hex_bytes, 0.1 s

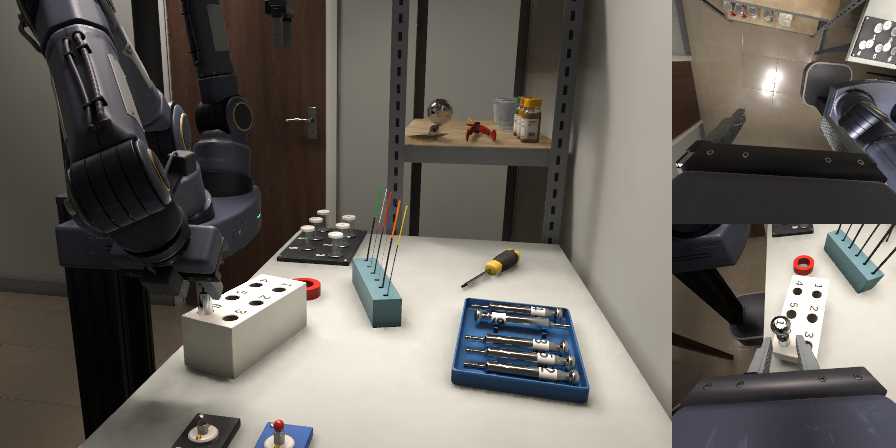R -170 252 661, 11 70 70, 99 1 -16, 33. L -150 -95 1663, 0 100 0, -13 0 -99, 110. Base. Camera 362, 0 25 97, 100 0 0

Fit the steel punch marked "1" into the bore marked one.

7F880185D800800800B25800800800800800800000800800800
